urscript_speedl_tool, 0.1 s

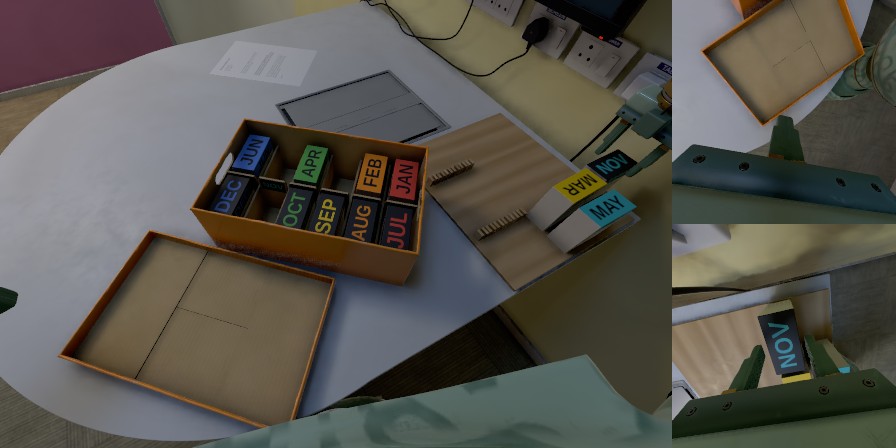R 548 423 421, 0 100 0, 46 0 -89, 56. L -367 319 106, 25 97 -3, 45 -14 -88, 0. Base. Head -11 57. Camera 543, 0 84 54, 100 0 0

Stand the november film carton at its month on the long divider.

speedl(in_tool([-0.003, -0.003, 0.061, 0.00, 0.00, 0.00]), a=5) # right
rq_move(124) # right
speedl(in_tool([0.000, 0.000, 0.000, 0.00, 0.00, 0.00]), a=5) # left
rq_move(255) # left
set_base([0.000, 0.000, 0.00])
set_head([0.00, 0.00])
